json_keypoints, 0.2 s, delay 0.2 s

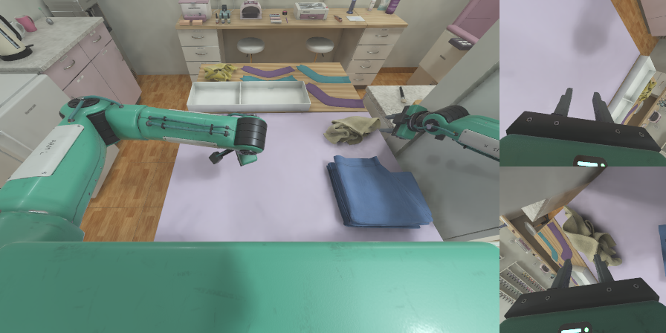R 672 -562 981, 70 6 -71, -69 33 -64, 44. L 509 37 1007, 46 20 -86, 80 33 51, 40. Base. Head 0 56. Camera 126 -3 1489, 55 0 -83, 0 -100 0
{"right": {"points": [588.2, -569.2, 1066.5, 693.9, -572.3, 1001.5, 650.0, -551.1, 960.4]}, "left": {"points": [453.7, 13.4, 1110.2, 533.5, 47.2, 1021.9, 485.5, 27.5, 991.5]}, "base": [0.0, 0.0, 0.000], "head": [-0.001, 0.981]}

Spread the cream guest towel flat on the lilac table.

{"right": {"points": [606.6, -575.2, 1035.1, 712.6, -566.2, 971.1, 666.5, -562.5, 927.1]}, "left": {"points": [453.4, 13.2, 1110.2, 533.4, 47.0, 1022.0, 485.4, 27.3, 991.5]}}
